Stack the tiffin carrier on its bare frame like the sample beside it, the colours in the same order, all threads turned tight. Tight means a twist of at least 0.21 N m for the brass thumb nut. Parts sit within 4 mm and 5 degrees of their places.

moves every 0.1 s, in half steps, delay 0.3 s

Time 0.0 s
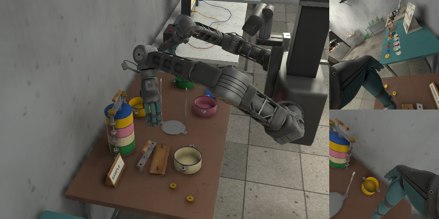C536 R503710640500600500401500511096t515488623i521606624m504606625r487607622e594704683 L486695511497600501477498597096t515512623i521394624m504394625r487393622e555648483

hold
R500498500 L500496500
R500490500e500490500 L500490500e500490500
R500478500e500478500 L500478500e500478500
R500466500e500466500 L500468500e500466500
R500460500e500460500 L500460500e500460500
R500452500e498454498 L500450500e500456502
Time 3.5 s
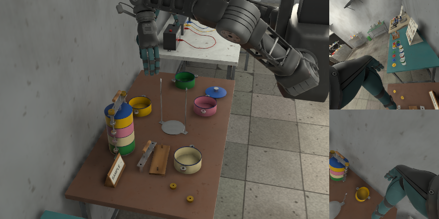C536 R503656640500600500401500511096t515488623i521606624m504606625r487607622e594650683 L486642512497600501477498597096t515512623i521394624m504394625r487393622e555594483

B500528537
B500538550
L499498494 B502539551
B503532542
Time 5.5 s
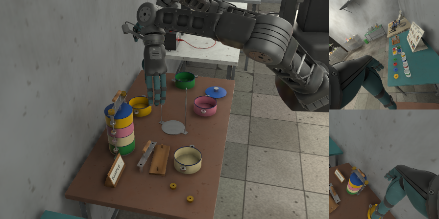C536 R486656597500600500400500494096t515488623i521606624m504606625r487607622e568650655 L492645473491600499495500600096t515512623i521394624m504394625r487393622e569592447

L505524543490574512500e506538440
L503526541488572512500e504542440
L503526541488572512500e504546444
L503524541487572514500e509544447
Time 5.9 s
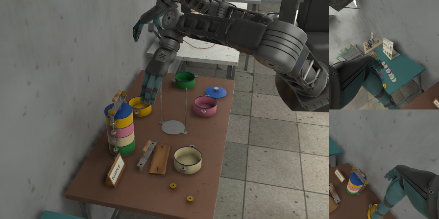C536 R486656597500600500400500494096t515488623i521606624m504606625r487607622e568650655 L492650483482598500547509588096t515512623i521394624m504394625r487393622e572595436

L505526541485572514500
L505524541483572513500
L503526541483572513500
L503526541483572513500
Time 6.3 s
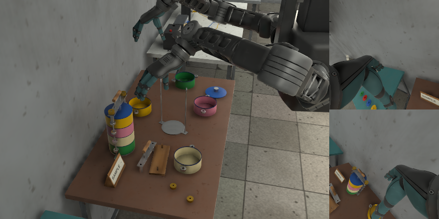C536 R486656597500600500400500494096t515488623i521606624m504606625r487607622e568650655 L493655490474596501580521556096t515512623i521394624m504394625r487393622e573602428

L503526541481572515500e509552459
L503524539481570515500
L502522535483562513500
L501518529486552512500
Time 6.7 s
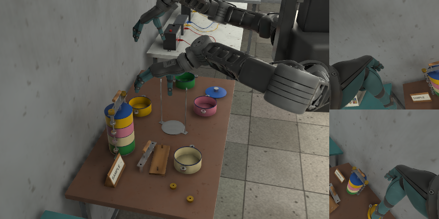C536 R486656597500600500400500494096t515488623i521606624m504606625r487607622e568650655 L493661501465593505593536497096t515512623i521394624m504394625r487393622e576613417

L501514520490538508500e500528486
L500508512495524505500e498526489
L499504506498510502500e496514497
hold
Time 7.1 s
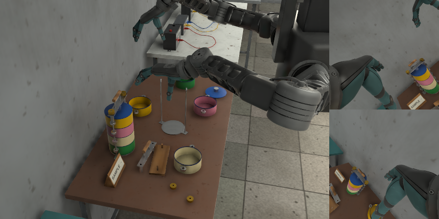C536 R486656597500600500400500494096t515488623i521606624m504606625r487607622e568650655 L494664508459591509581541458096t515512623i521394624m504394625r487393622e577619413

L498500500500500500500
hold
hold
R500502498498500500500
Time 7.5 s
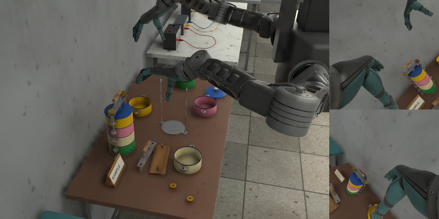C536 R486656597500600500400500494096t515488623i521606624m504606625r487607622e568650655 L494665508459591510579541454096t515512623i521394624m504394625r487393622e577621413

R501504494494500499500
R502508490486502498500
R503510484478502498500
R504512478470504497500
R505512472462504495500
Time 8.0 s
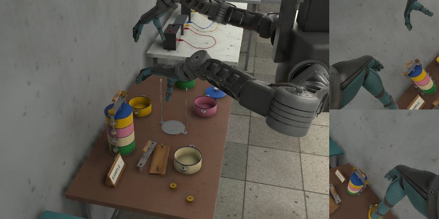C536 R486657596500600497400500494096t515488623i521606624m504606625r487607622e569651656 L494665508459591510579541454096t515512623i521394624m504394625r487393622e577621413

R507510469455506492500e518524515
R510508467447510489500
R512502466439512487500
R514494468434514484500
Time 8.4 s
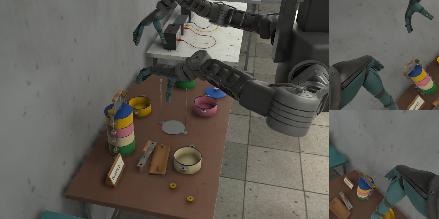C536 R487659590503596473400502497096t515488623i521606624m504606625r487607622e571656658 L494665508459591510579541454096t515512623i521394624m504394625r487393622e577621413

R515484474426516479500e533538520
R513474482421520476500e539536523
R511462494416522471500e541538521
R509454508410524466500e547538522
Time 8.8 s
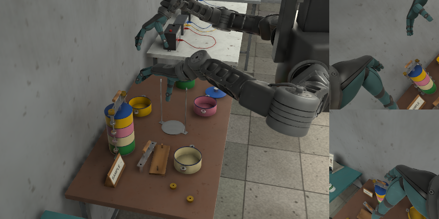C536 R490658582507574433401512503096t515488623i521606624m504606625r487607622e577664662 L494665508459591510579541454096t515512623i521394624m504394625r487393622e577621413

R506446525407526462500e551534523
R500442545404526457500e555536522
R495442566400526454500e557530522
R491446586397526452500e561524523
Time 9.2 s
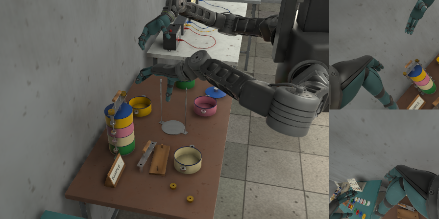C536 R492649580504527404406532505096t515488623i521606624m504606625r487607622e584670665 L494665508459591510579541454096t515512623i521394624m504394625r487393622e577621413

R488456605395526449500e563518521
R485466619393526449500
R483480631391526449500
R486496642391524451500
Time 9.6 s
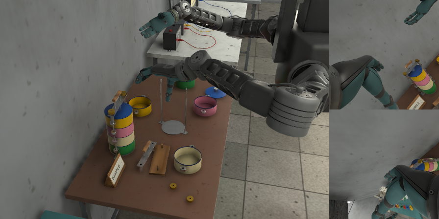C536 R490632596478450416423562484096t515488623i521606624m504606625r487607622e600677671 L494665508459591510579541454096t515512623i521394624m504394625r487393622e577621413

R488512648389524452500
R494524651386526456500
R504532653381528461500
R514538653378528467500e545488510
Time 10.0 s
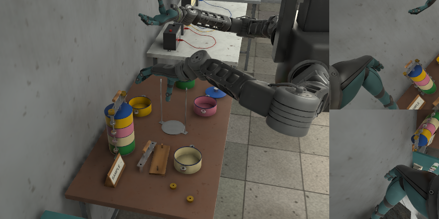C536 R486628627442421479440558446096t515488623i521606624m504606625r487607622e613677675 L494665508459591510579541454096t515512623i521394624m504394625r487393622e577621413

R523540646378530477500e541488509
R535538638383532486500e535494506
R545538626387534495500e530502501
R552538611392534502500e530500501
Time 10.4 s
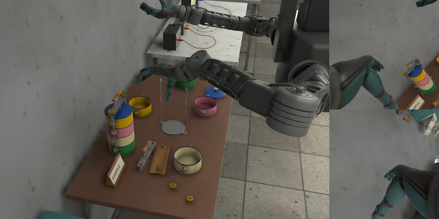C536 R487636662428454551437514424096t515488623i521606624m504606625r487607622e623675677 L494665508459591510579541454096t515512623i521394624m504394625r487393622e577621413

R558538597397534507500e529502499
R560536586403536508500e526500501
R563536572411536511500e524496500
R561532557419536512500e524494500
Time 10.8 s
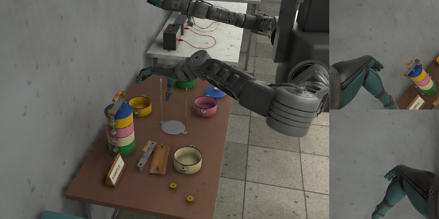C536 R497647689444513582421462452096t515488623i521606624m504606625r487607622e630675677 L494665508459591510579541454096t515512623i521394624m504394625r487393622e577621413

R561530547427536514500e524494500
R559526537435536513500e522496500
R554524530443534510500e520494501
R549520523450530510500e518492501
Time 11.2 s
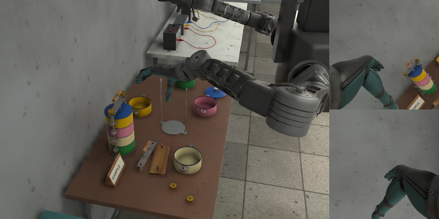C536 R511656703460559570420440506096t515488623i521606624m504606625r487607622e635674677 L494665508459591510579541454096t515512623i521394624m504394625r487393622e577621413

R544516516456528509500e516492501
R539514511462524508500e514492500
R531510507470520507500e512494500
R525508506477518504500e508494501
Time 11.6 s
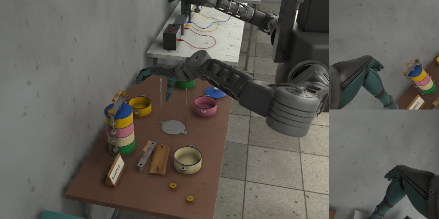C536 R523662708468581549432445548096t515488623i521606624m504606625r487607622e639673677 L494665508459591510579541454096t515512623i521394624m504394625r487393622e577621413

R520506503481514503500e506496501
R514504502487510502500e504496501
R508502501
hold
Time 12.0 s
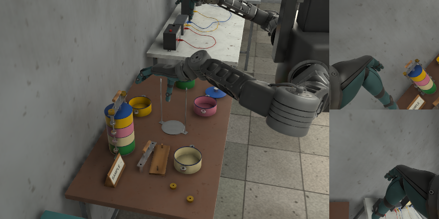C536 R529664708470588537442453566096t515488623i521606624m504606625r487607622e641673677 L494665508459591510579541454096t515512623i521394624m504394625r487393622e577621413

R500500500500500500500
hold
hold
Ri500501500
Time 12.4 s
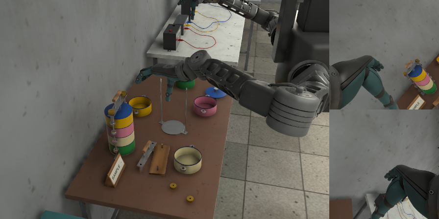C536 R531665709471590533445456571096t515488623i521606624m504606625r487607622e642672677 L494665508459591510579541454096t515512623i521394624m504394625r487393622e577621413

Rt500496498i500506497m500503498r500501500
Rt497487494i500515492m500510494r500506497
Rt500481489i500519488m500514491r500514491
Rt501481486i500519487m500520486r500516488
Rt501488489i500512488m500514489r500517487
Rm500509492
Rt500498497m500503497r500507495
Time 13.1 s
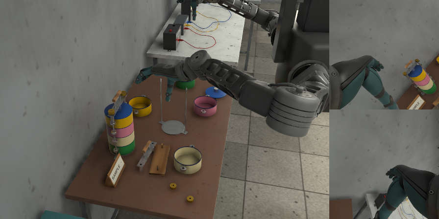C536 R531665709471590533445456571096t514473616i521620617m504618618r487616616e642672677 L494665508459591510579541454096t515512623i521394624m504394625r487393622e577621413

hold
R500502500t500505505i500496504m500496504r500495504
R500510500498502500500t500504505
R500524500496502499500t500504504i500495504m500495504
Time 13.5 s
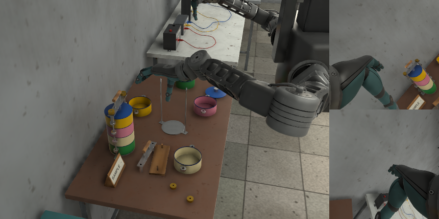C536 R531665709471590533445456571096t515464606i521629607m504630608r487631605e642672677 L494665508459591510579541454096t515512623i521394624m504394625r487393622e577621413

R500542502494504497500t500501500i500499501m500499500
R498564502491506494500t500506503i500496502m500498501
R498586502489510494500t500501501i500499501m500499501e504500499
R498602502487512492500t500503502i500497502
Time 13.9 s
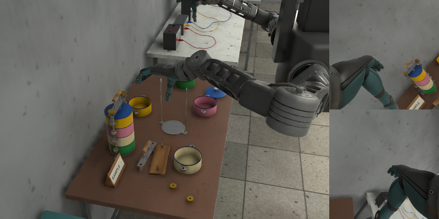C536 R531668709471590531446458573096t515468611i521625611m504625612r487625609e642673677 L494665508459591510579541454096t515512623i521394624m504394625r487393622e577621413

R498612502485512491500t500496498i500501500
R498618502483512491500t500498499
R498622502483512491500e491494503
R498620502484512489500e484486507
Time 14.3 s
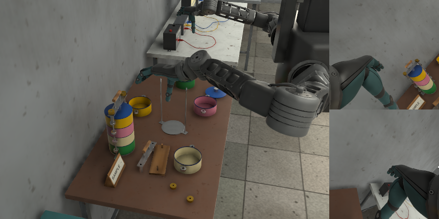C536 R531691709479595524450468581096t515471613i521622613m504624613r487625609e643674676 L494665508459591510579541454096t515512623i521394624m504394625r487393622e577621413

R498620502484514489500e476482510
R498620502484514489500e466480510
R498618502486512489500
R497614504488512490500
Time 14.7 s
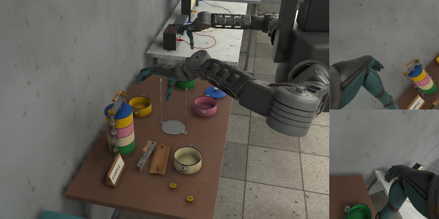C536 R531717709488598514456482588096t515469612i521624613m504624613r487625609e639672678 L494665508459591510579541454096t515512623i521394624m504394625r487393622e577621413

R499612504487512492500
R498606500487510492500
R499592496491506492500
R498570498496504497500
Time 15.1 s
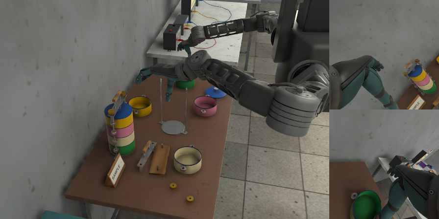C536 R531741710496600505464494593096t515469612i521624613m504624613r487625609e631674678 L494665508459591510579541454096t515512623i521394624m504394625r487393622e577621413

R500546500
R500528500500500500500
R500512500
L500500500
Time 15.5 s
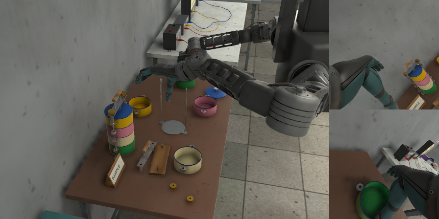C536 R531756709499600500468499595096t515469612i521624613m504624613r487625609e627684674 L494665508459591510579541454096t515512623i521394624m504394625r487393622e577621413

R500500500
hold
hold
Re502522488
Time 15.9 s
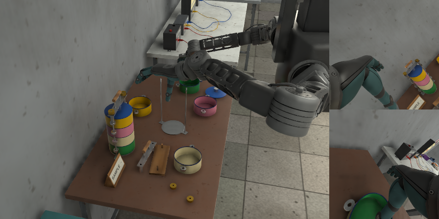C536 R531758709500600500467500595096t515469612i521624613m504624613r487625609e627686672 L494665508459591510579541454096t515512623i521394624m504394625r487393622e577621413

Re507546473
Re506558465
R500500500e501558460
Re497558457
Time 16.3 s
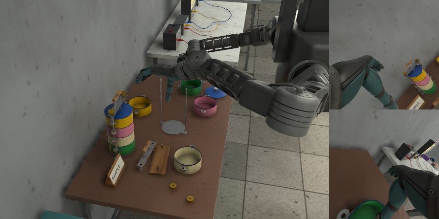C536 R530758709500600500467500595096t515469612i521624613m504624613r487625609e627691670 L494665508459591510579541454096t515512623i521394624m504394625r487393622e577621413

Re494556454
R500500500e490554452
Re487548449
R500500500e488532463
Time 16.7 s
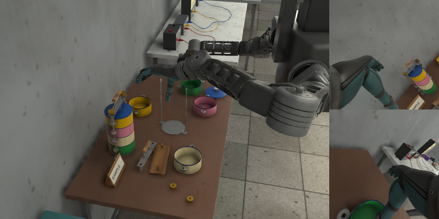C536 R530758709500600500467500595096t515469612i521624612m504624613r487625609e627703661 L494665508459591510579541454096t515512623i521394624m504394625r487393622e577621413

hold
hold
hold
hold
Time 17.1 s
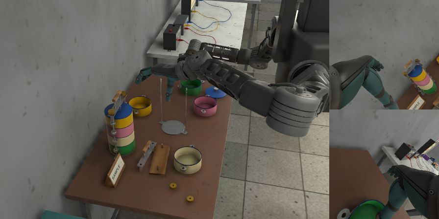C536 R530758709500600500467500595096t515469612i521624612m504624613r487625609e625710653 L494665508459591510579541454096t515512623i521394624m504394625r487393622e577621413

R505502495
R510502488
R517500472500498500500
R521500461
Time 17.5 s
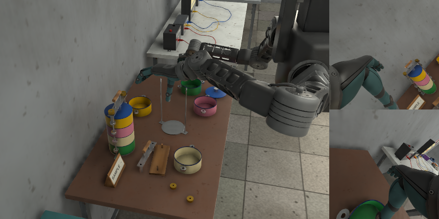C536 R531758709500600500467500595096t515469612i521624612m504624613r487625609e625710654 L494665508459591510579541454096t515512623i521394624m504394625r487393622e577621413

R524502453500498498500
R524502455500498498500
R518500467500498500500
R511500482500498500500
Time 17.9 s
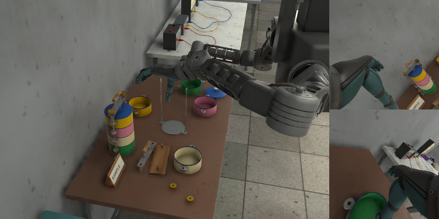C536 R535758701500600501466499594096t515469612i521624613m504624613r487625609e631712651 L494665508459591510579541454096t515512623i521394624m504394625r487393622e577621413

R505500493
hold
hold
hold
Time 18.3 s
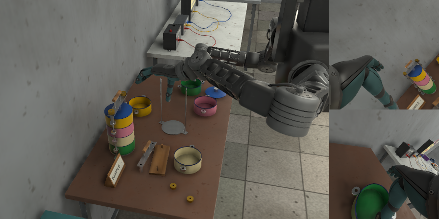C536 R538759696500600501465499594096t515469612i521624612m504624613r487625609e635713650 L494665508459591510579541454096t515512623i521394624m504394625r487393622e577621413

R504498490
R507498481
R510500477498500500500
R510502479
R506500487
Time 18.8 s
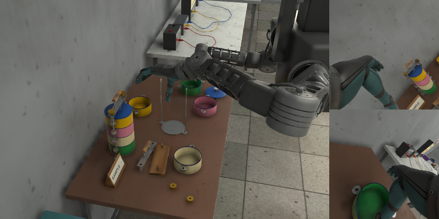C536 R538758695500600501465499594096t515469612i521624612m504624613r487625609e636713649 L494665508459591510579541454096t515512623i521394624m504394625r487393622e577621413

hold
hold
hold
hold
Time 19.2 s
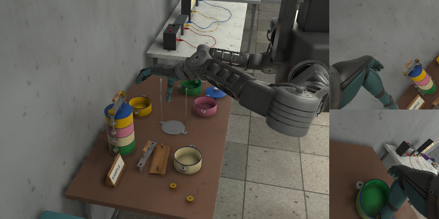C536 R540758691500600500465500594096t515469612i521624612m504624613r487625609e638714648 L494665508459591510579541454096t515512623i521394624m504394625r487393622e577621413

R500508502
R500516502
R500530500
R500542500
R500548500
R500548500e495504495
